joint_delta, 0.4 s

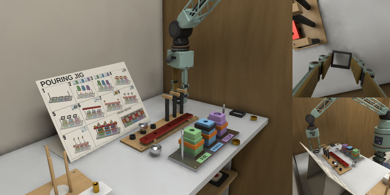R joints 14 62 66 0 52 -83, 997 -238 60, 1 0 -100, 93 -36 1, 58. Torso joints 157. Camera 323 697 456, 66 -68 -32, -72 -69 -3

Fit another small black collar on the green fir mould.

R497442495500566500492
